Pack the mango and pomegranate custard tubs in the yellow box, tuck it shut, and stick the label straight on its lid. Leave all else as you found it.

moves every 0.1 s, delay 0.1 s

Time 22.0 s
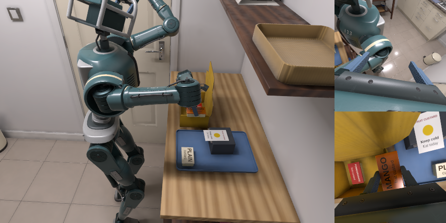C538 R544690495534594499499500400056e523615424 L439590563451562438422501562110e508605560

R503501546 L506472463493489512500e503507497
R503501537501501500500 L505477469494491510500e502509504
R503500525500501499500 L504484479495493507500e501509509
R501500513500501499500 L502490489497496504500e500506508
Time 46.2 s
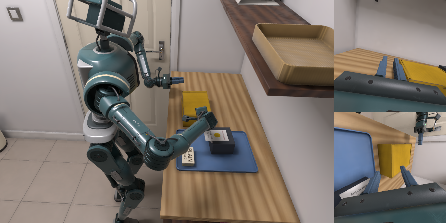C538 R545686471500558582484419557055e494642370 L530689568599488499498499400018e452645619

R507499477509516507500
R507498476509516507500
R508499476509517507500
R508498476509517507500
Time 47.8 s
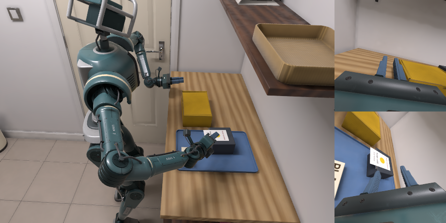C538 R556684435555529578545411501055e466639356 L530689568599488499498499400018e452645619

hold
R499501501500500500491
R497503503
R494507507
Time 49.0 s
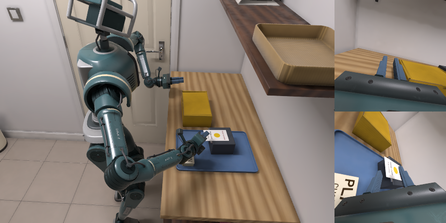C538 R550695450553529580545411503046e469648359 L530689568599488499498499400018e452645619

R508504512
R506503510
R504502505
hold
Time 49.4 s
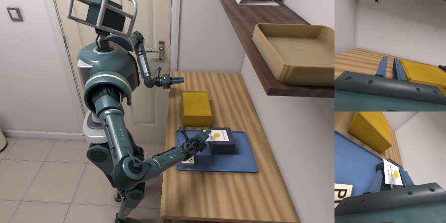C538 R553697455553529580545411503046e474652362 L530689568599488499498499400018e452645619

hold
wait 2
R500500500500500500460 L500500500500500500482
R500500500500500500460
R500500500500500500460
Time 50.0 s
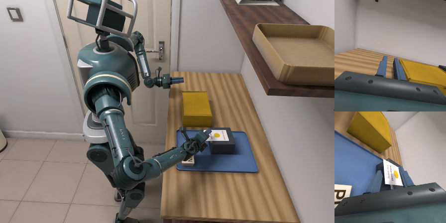C538 R553697455553529580545411503040e475652362 L530689568599488499498499400009e452645619

R500500500500500500464
hold
hold
hold
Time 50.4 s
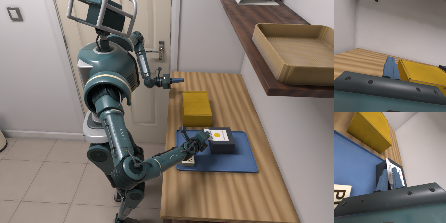C538 R553697455553529580545411503009e475652362 L530689568599488499498499400000e452645619

hold
R499500500
R496497500 L503500498499501504500
R493493500 L507500495498502508500
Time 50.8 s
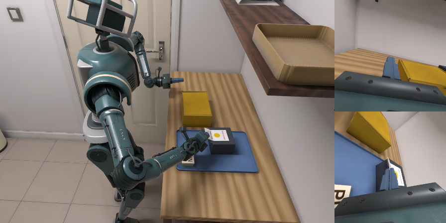C538 R554696455553529580545411502000e475652362 L530690568599488499498499400000e452645619

R492486499 L511498492498503512500
R493479500 L513499489498504516500
R495472503 L514499487497505519500
R496470509500500499500 L514499487497506519500
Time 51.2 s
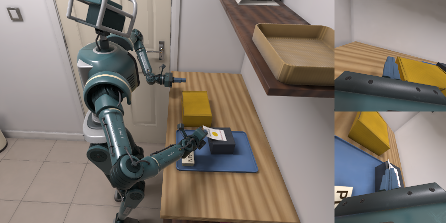C538 R551691455553529580545411503000e473648360 L534689565600504495495496400000e450641620

R495478525501500498500 L514498487497506519500
R493490541501501496500 L514498487496506519500
R491497551500501495500 L514498487496506519500
R491500553500502495500 L513499487497505519500e513486499
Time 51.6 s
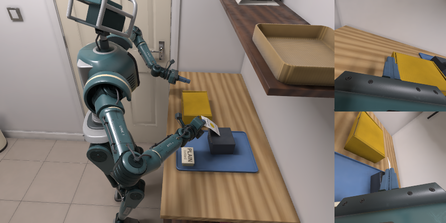C538 R548682464554527580543410502000e477646361 L540688559594530486489489401000e449636621

R491501553500502496500 L513498486497505519500e518484498
R491501552501501496500 L513498486496505519500
R491501551500501495500 L512499486496506519500
R491501552500502495500 L511498487497506519500
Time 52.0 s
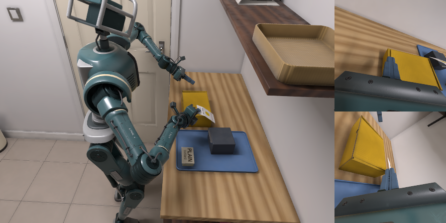C538 R544683486557524578537407501000e488660373 L546688554582553477485481403000e455630620

R490502552500502495500 L511497487497505519500
R491501551500501496500 L512497487497505519500e527479488
R491501548500501496500 L511497487497505519500e526484487
R492501543500501496500 L510497487497506519500e527488485
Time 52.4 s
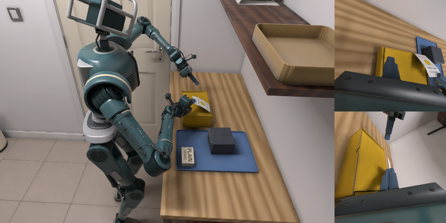C538 R540683508561520577530405500000e497673391 L551686549563572469483474405000e466621616

R494501531 L510496487496506519500e528490483
R497500519500501498500 L510496487496506519500e526492483
R498500508 L508496489497505515500e522497485
L505496491498503510500
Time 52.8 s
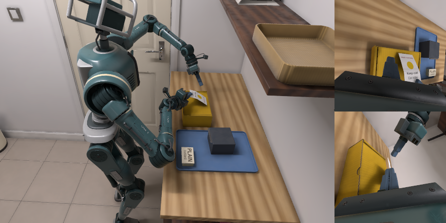C538 R538683522562517576526403500000e499680405 L556685544538584462484465408000e477616609

L501498496499501506500
L500500499
L500501500500500500500
hold
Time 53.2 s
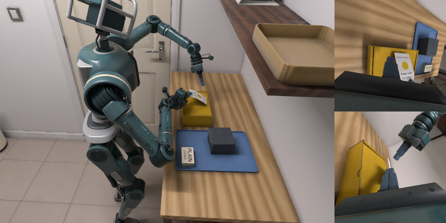C538 R537683523563517576526403500000e499680406 L557684542528587459485462409000e482616606

hold
R499504499501498502500 L500503495
R498509499501497505500 L500506489
R497515498500497509500 L500509482
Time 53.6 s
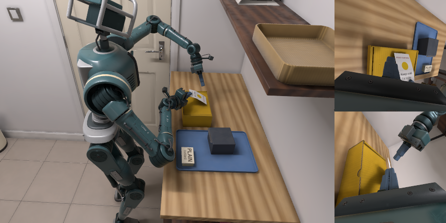C538 R537684523562517577527404500000e499680405 L557685541529587459485462409000e482616606

R496518499500497511500 L500511477
R497517499500498510500 L500513475
R498513499500499507500 L499514475e516499485
R499507500 L500514476
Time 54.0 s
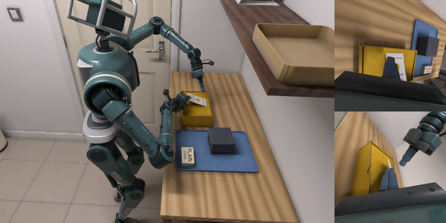C538 R536690522556525579539408501000e499679403 L557689532529587459485462409000e487617602

L500514478
L500515485
R500500500500500501500 L499516493
L499515498
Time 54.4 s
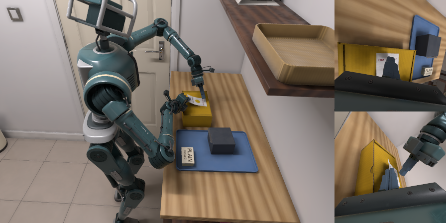C538 R536692522555526579542409501000e499679403 L557696523529587459485462409000e493619596

R500500500500500500500 L499512500
L500507500
R500500500
hold
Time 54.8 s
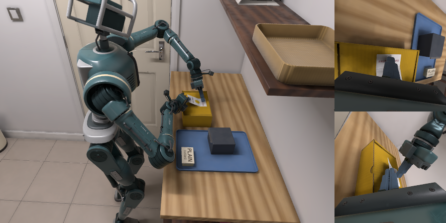C538 R536692522555527579542409501000e499679403 L557699523529586459485462409000e494620596

hold
R500500500500500500513
hold
hold
hold
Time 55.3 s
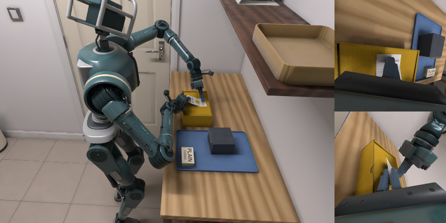C538 R536692522555527579542409501013e499679403 L557699523529586459485462409000e494620596

R497499498
R493498495
R489495487
R486490478
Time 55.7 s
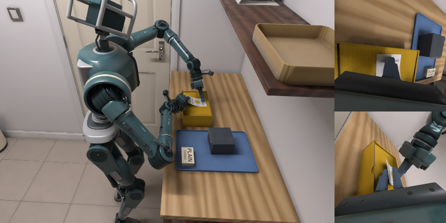C538 R533691521555527579542409501013e498679401 L557699523529586459485462409000e494620596

R487486467 L500502500
R490482459 L500497500
R493481456 L494493500e497492502
R494481457 L484490500e493487505
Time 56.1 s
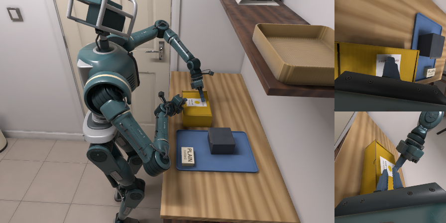C538 R528685506555527579542409501013e492672385 L556698523529586459485462409000e493619596

R495484465 L477494500
R496489476 L476503500
R499494487 L483509500e494507508
R500498495 L492512501500500501500e497513506
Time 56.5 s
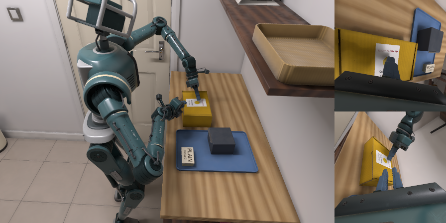C538 R526680493555527579542409501013e488665375 L549697523529586459485462409000e490616599

L498509501e500511502
L500505500
L500502500
L500497500
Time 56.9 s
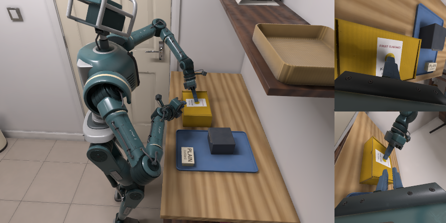C538 R526679492555527579542409501013e486663374 L546699523529586459485462409000e490619600

L494493500
L485490500
L478494500
L478502500
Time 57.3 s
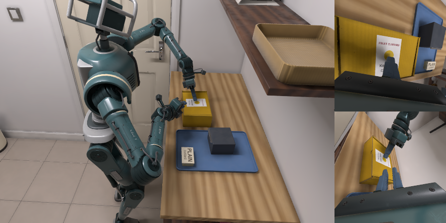C538 R526679492555527579542409501013e487664374 L543696523529587459485462409000e487618603

L484510500
L492512500
L498510500
hold
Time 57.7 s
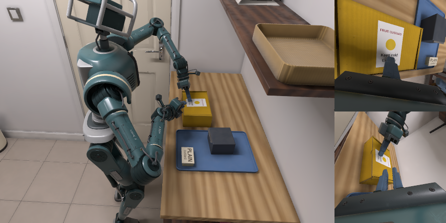C538 R526679492555527579542409501013e487664374 L537699523529587459485462409000e486619604

hold
hold
hold
R500500500500500500540 L501499500500500500540
R500500500500500500540 L501492500500500500540
